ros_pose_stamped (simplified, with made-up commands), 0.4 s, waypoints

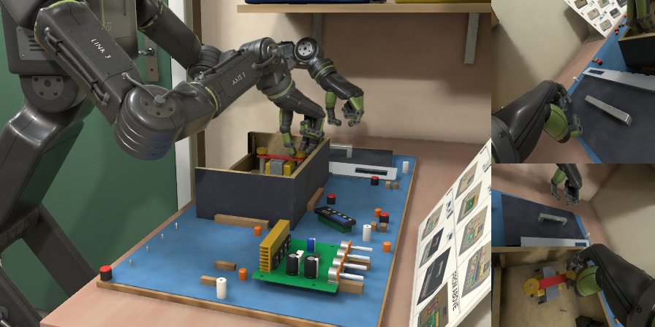R 474 2 93, 0 1 -100, 80 59 0, 15, tips 14 32 124, 24 60 126, 6 63 125, -10 40 59, -22 40 54. L 582 241 86, 13 -12 -98, -75 63 -17, 11, tips 18 -28 106, 18 -66 108, 6 -43 74, -10 -40 66, -22 -39 60. Base. Camera 500 -1087 390, -12 95 -29, 99 12 -1
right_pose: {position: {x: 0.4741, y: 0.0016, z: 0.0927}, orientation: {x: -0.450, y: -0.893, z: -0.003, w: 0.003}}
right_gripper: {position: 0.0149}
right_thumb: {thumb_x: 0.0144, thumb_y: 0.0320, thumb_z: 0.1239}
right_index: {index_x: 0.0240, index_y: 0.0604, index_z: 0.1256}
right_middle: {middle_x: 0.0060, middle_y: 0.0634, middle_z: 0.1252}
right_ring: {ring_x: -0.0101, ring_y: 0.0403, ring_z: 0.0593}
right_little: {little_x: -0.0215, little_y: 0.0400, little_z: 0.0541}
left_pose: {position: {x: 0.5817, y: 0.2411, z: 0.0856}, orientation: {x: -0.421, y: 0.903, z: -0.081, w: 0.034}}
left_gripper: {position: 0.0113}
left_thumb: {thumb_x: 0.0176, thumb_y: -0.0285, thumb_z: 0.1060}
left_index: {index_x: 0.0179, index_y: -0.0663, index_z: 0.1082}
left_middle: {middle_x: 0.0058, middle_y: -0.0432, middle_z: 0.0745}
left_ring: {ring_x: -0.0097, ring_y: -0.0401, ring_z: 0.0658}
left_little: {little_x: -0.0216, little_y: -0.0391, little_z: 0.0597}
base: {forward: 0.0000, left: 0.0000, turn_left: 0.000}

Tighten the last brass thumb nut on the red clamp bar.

right_pose: {position: {x: 0.4751, y: -0.0006, z: 0.0926}, orientation: {x: -0.440, y: -0.898, z: -0.004, w: 0.001}}
right_gripper: {position: 0.0014}
right_thumb: {thumb_x: 0.0144, thumb_y: 0.0340, thumb_z: 0.1239}
right_index: {index_x: 0.0240, index_y: 0.0593, index_z: 0.1256}
right_middle: {middle_x: 0.0060, middle_y: 0.0623, middle_z: 0.1252}
right_ring: {ring_x: -0.0100, ring_y: 0.0412, ring_z: 0.0583}
right_little: {little_x: -0.0219, little_y: 0.0411, little_z: 0.0534}
left_pose: {position: {x: 0.5820, y: 0.2405, z: 0.0858}, orientation: {x: -0.421, y: 0.903, z: -0.080, w: 0.034}}
left_gripper: {position: 0.0114}
left_thumb: {thumb_x: 0.0176, thumb_y: -0.0284, thumb_z: 0.1060}
left_index: {index_x: 0.0183, index_y: -0.0656, index_z: 0.1081}
left_middle: {middle_x: 0.0058, middle_y: -0.0432, middle_z: 0.0746}
left_ring: {ring_x: -0.0097, ring_y: -0.0402, ring_z: 0.0657}
left_little: {little_x: -0.0214, little_y: -0.0391, little_z: 0.0597}
